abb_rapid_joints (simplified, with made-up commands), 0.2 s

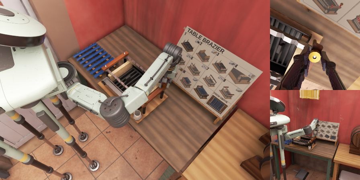R joints 72 111 -82 97 112 -95 -17, 695 -177 168, 0 0 -100, 69 -72 0, 25. Torso joints 619. Base. Camera 281 -622 1022, 25 48 -84, 89 -46 0
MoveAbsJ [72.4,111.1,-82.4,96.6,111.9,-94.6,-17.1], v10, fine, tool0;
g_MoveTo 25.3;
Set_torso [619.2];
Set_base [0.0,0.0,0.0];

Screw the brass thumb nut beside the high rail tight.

MoveAbsJ [72.4,111.4,-82.5,96.5,112.2,-94.4,12.2], v10, fine, tool0;
g_MoveTo 20.7;
Set_torso [618.3];
Set_base [0.0,-0.1,0.0];
